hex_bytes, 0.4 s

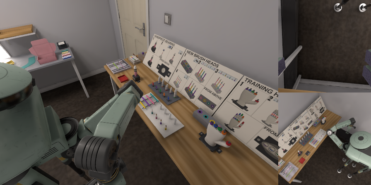R -111 533 131, 0 100 0, -58 0 81, 120. Base. Camera 723, -5 67 74, 100 7 0

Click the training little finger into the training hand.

7FF80074E800800800000800800800
